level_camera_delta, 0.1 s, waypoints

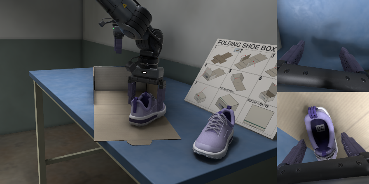R 37 267 850, 0 100 0, -89 0 46, 94. L -100 161 1421, 0 100 0, -16 0 99, 94. Base. Camera 328, 1 26 97, 100 -5 0

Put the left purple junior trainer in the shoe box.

R501514500500500500500 L500500500500499500500 B500500500
